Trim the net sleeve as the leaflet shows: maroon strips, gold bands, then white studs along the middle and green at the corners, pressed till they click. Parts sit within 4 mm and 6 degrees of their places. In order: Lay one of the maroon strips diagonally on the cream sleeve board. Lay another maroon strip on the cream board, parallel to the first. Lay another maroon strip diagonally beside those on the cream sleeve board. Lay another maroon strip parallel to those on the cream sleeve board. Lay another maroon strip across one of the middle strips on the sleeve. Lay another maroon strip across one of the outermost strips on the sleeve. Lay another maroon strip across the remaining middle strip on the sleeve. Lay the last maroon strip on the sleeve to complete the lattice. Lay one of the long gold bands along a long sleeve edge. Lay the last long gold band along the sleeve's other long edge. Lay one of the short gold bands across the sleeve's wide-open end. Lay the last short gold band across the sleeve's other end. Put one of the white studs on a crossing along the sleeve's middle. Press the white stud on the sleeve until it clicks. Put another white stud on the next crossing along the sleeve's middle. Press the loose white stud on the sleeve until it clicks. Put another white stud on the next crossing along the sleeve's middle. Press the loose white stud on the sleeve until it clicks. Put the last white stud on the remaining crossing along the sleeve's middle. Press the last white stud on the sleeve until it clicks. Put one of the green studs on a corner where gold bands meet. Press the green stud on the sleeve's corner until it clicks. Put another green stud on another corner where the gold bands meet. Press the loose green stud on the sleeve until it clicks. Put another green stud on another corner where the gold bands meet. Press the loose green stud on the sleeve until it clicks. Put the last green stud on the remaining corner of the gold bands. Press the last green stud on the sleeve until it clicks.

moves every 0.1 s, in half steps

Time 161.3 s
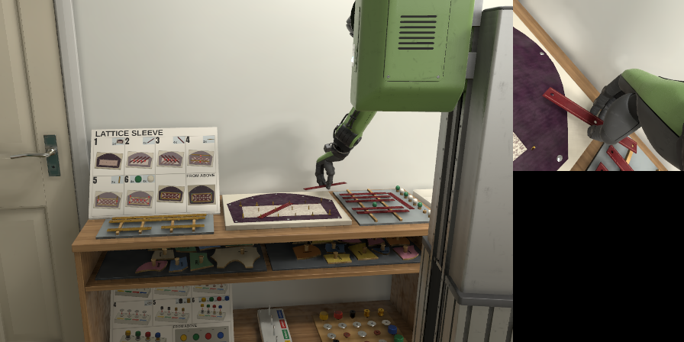C516 R557623633501600499455502589015t515531625i523561625m506561625r490540563e592516577

R410498446500472500500
R414498440500472500500
R422496433497472500500
R428496425497472500500
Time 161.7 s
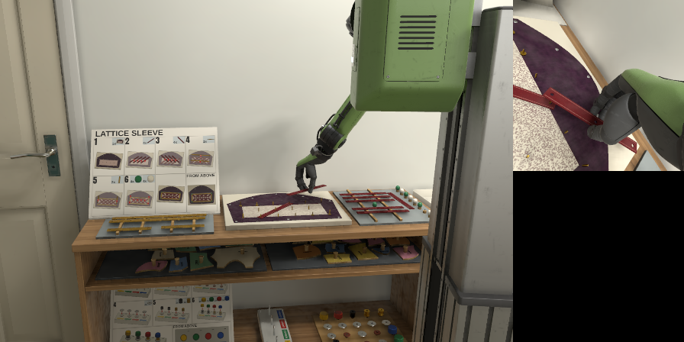C516 R539623620502600498438502578015t515531625i523561625m506561625r490540563e589514578

R435496418497472500500
R443496414497472500500
R455496417497474500500
R467496430497480500500
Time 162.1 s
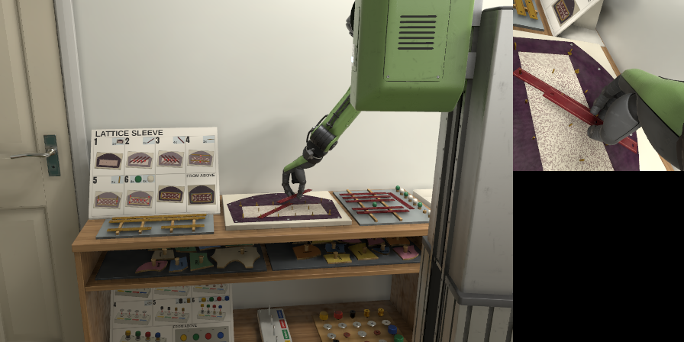C516 R528622602503600497424504565015t515531625i523561625m506561625r490540563e589514579

R480496451497488500500
R490496477
R498498494500498500500
hold
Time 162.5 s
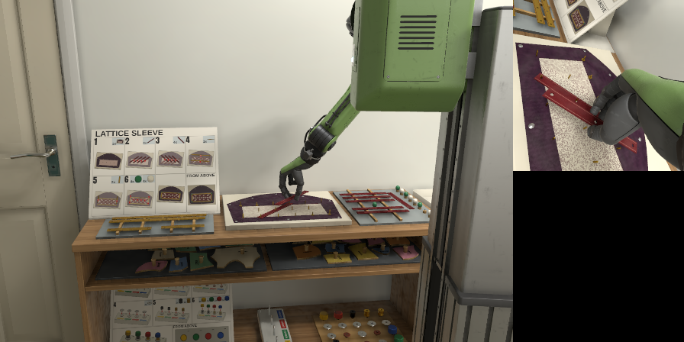C516 R526621598504600497422505562015t515531625i523561625m506561625r490540563e589514579

hold
R501510501501500501500
R504520502504500504500
R504528499502500506500
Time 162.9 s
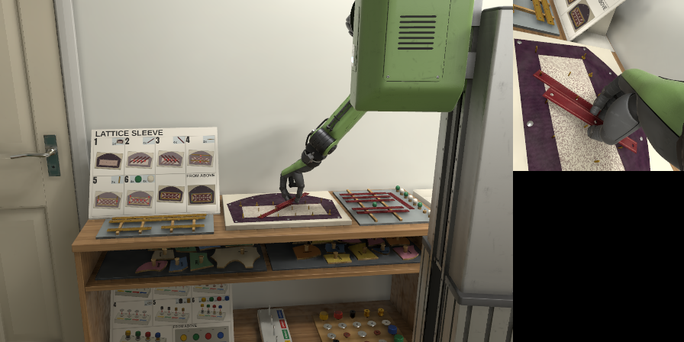C516 R527624598502600498421502562015t515531625i523561625m506561625r490540563e591517577

R502526496502500506500
R499520496
R497514497
R499510499501500501500
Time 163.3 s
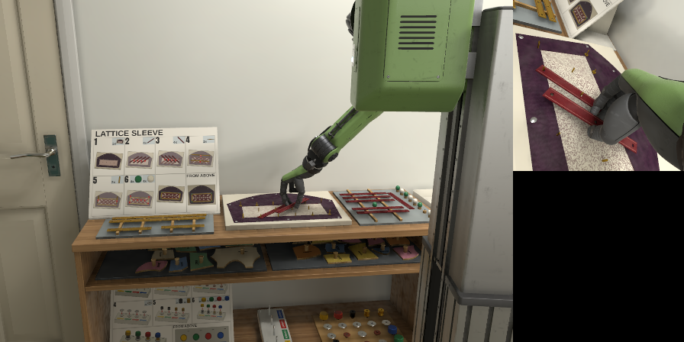C516 R527628598500600500421500562015t515531625i523561625m506561625r490540563e594525572

R500508500
R500508500501500501500
R500508500
R500506500
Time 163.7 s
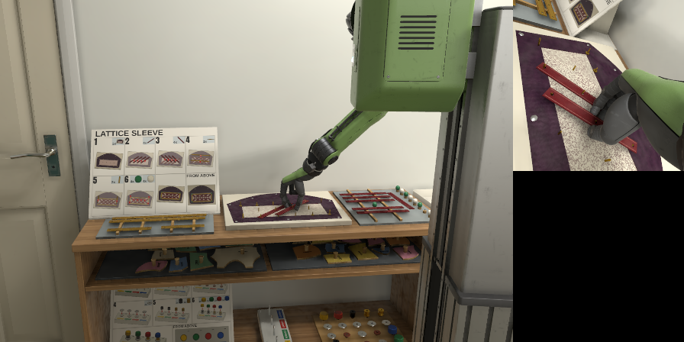C516 R527630598499600500421499562015t515531624i523561625m506561625r490540563e595527570

hold
hold
Rt500502500i500499500
Rt500499500i500499500m500499500
Rt500498500i500502500m500502500
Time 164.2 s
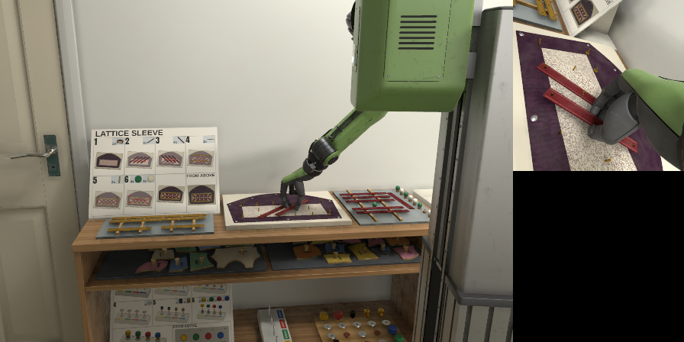C516 R527630598499600500421499562016t515531625i524562625m506561625r490540563e595528570

Rt500497500i500503500m500503500
Rt500496500i500504500m500504500
hold
Rt500496501i500501500
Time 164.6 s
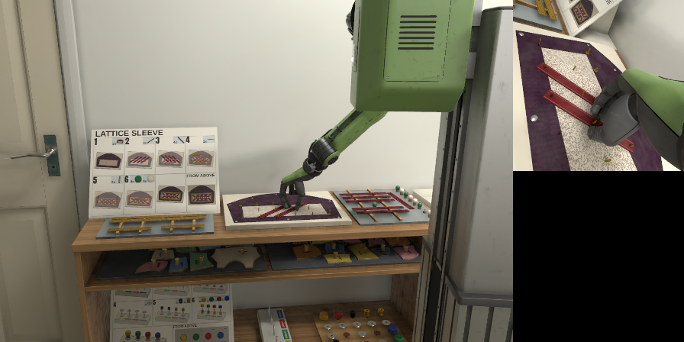C516 R527630598499600500421499562021t515529624i524566625m506566625r490540563e595528570

Rt500495501
R500500500
R500496500t500495501
R500490500499500499500t500496500
R500482500t500499500m500501500r500500501
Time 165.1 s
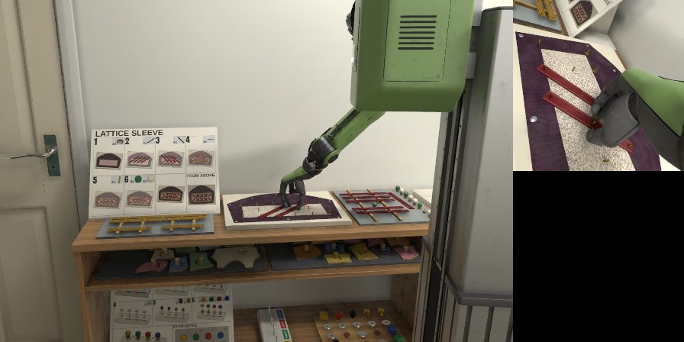C516 R527628598499600500421500562026t515524625i524565625m506566626r490540563e595526571

R500476503499502496500t500502500r500500502
R495470507t500503500i500501500r500500503
R492468521499504499500
R487474536500506503500
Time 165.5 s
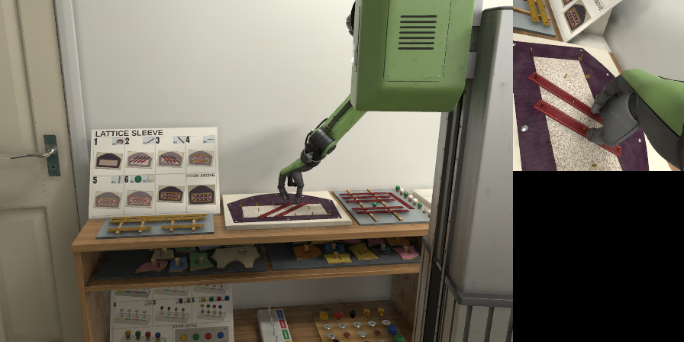C516 R526622601501600499423501564025t515527625i524566625m506567626r490540566e591518576

R495480558501512504500
R512486580501520504500
R539494586501526501500
R564504575500528500500
